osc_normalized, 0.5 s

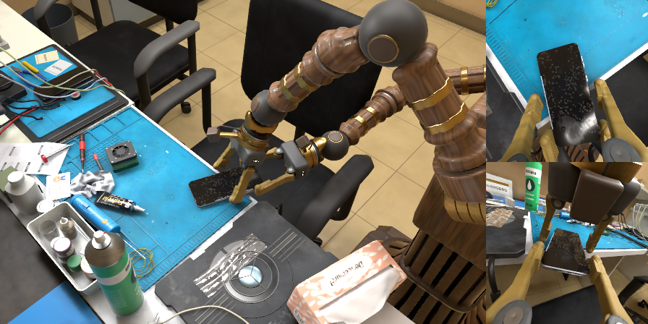R 443 361 17, 41 91 -9, 91 -41 0, 76. L 468 417 22, 17 39 -90, 92 -40 0, 88. Camera 26 848 783, 45 -49 -75, -72 -69 2

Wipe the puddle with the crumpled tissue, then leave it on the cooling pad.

[0.000, 0.000, 0.000, 0.000, 0.000, 0.000, -0.48, 0.083, 0.089, 0.319, 0.037, -0.021, -0.028, -0.65]
